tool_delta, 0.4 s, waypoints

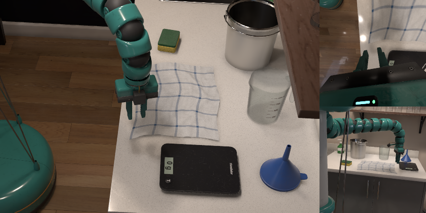R -28 1064 1064, 0 100 0, 97 0 24, 27. Camera 2078, 3 70 72, 100 -4 0

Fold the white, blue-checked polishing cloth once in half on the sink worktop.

R511505589500500499500
